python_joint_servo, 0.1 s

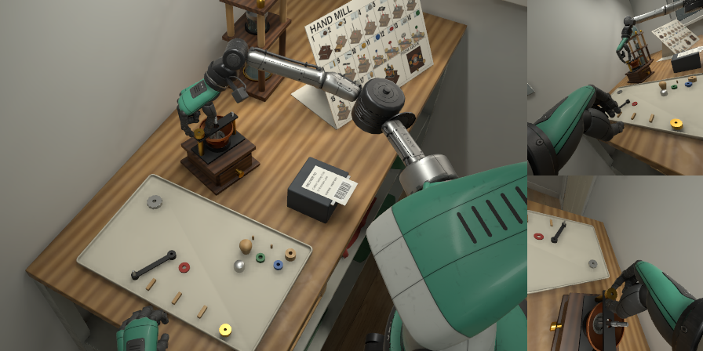R joints 116 58 -90 62 109 -70 -28, 648 -389 1016, 1 0 -100, 85 53 1, 11, tips 16 27 125, 15 63 125, 6 43 70, -9 40 63, -22 39 56. L joints 65 47 -43 94 114 -57 -36, 565 85 968, 1 -55 -83, -41 76 -51, 16, tips 15 -32 124, 21 -62 125, 4 -62 125, -13 -63 122, -28 -65 109. Torso joints 180. Base. Camera 256 473 2004, 16 -61 -78, -97 -25 -1
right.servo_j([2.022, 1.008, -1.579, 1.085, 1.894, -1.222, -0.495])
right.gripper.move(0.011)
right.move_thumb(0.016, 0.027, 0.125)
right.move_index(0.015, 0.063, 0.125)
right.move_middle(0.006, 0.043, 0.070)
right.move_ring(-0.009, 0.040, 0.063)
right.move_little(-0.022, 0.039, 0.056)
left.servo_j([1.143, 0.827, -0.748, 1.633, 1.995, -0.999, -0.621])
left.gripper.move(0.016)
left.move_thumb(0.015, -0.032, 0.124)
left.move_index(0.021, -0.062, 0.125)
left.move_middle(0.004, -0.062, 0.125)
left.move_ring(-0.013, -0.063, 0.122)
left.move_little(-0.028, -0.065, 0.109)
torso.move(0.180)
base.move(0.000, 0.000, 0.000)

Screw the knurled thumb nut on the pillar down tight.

right.servo_j([2.022, 1.009, -1.579, 1.086, 1.893, -1.222, -0.494])
right.gripper.move(0.016)
right.move_thumb(0.018, 0.023, 0.125)
right.move_index(0.014, 0.068, 0.125)
right.move_ring(-0.010, 0.040, 0.062)
left.move_thumb(0.015, -0.031, 0.124)
left.move_middle(0.004, -0.063, 0.125)
left.move_little(-0.028, -0.064, 0.109)
